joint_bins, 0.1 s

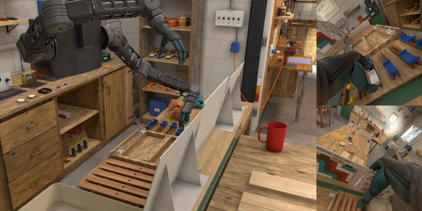R joints 121 17 -100 84 -95 77 -111, 592 9 590, 0 0 -100, 100 0 0, 96, tips 15 -12 123, 21 106 124, 4 106 125, -13 107 122. L joints 0 44 6 61 88 -87 -110, 374 511 66, 1 -10 -100, -20 97 -10, 56, tips 15 -11 124, 24 -82 126, 6 -82 125, -10 -40 66. Torso joints 603. Base. Camera 1283 -1053 866, -54 76 -35, 81 58 2

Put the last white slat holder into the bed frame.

128 128 128 128 128 128 128 255 128 128 128 128 128 128 128 128 128 128 128 128 130 127 127 125 127 129 126 150 128 128 128 128 128 128 128 128 128 128 128 128 128 128 128 128
